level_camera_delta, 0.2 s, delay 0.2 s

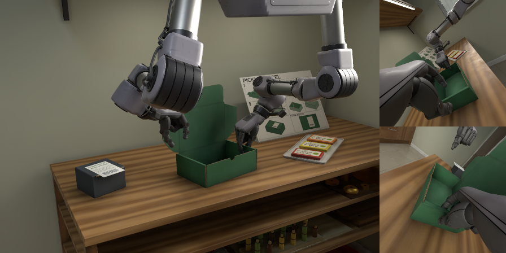R 195 468 1328, -7 100 -3, -92 -8 -39, 0, tips 15 50 124, 22 68 125, 5 45 63, -12 43 56, -28 40 51. L -47 352 1119, 22 95 22, -68 31 -67, 21, tips 15 -21 124, 23 -72 125, 5 -44 74, -11 -40 66, -27 -38 59. Base. Camera 525, -1 27 96, 100 3 0

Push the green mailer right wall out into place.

R554503515499511499500t504515494i499492498m500499499r500500500l500500500 L499500500500500500500t500500500i500500500m500500499r500500500l500500500
